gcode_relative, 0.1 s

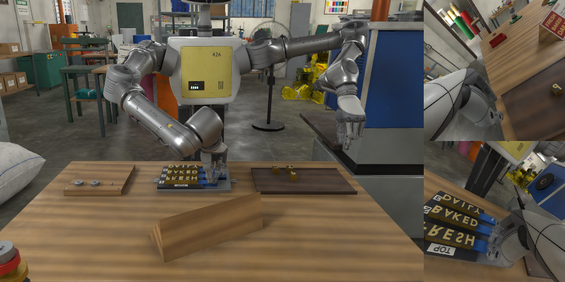R 601 -48 38, -2 1 -100, -89 45 2, 15, tips 16 35 134, 26 65 134, 7 69 135, -11 47 60. L 604 372 132, 0 -1 -100, -100 9 0, 14, tips 15 -29 134, 16 -73 136, 7 -47 80, -11 -43 71. Base. Camera 1478 -184 478, -93 14 -34, 15 99 0

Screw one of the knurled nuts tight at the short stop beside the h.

T1 G91 G1 X0.0 Y0.0 Z0.0 A-0.1 B0.1 C-2.2 S1.0
